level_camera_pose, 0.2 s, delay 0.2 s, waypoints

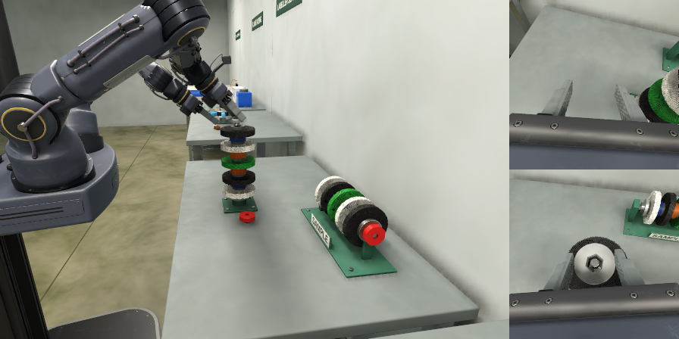R -53 160 989, 62 74 26, 40 0 -92, 55. L -153 200 1155, 72 65 26, 34 0 -94, 59. Base. Camera 467, 0 32 95, 100 0 0
R487540497562574526540500408055 L462550539572565526534500406059 B500500500

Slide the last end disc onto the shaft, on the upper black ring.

R487544497561574527540500408045 L462550539572565525534500406059
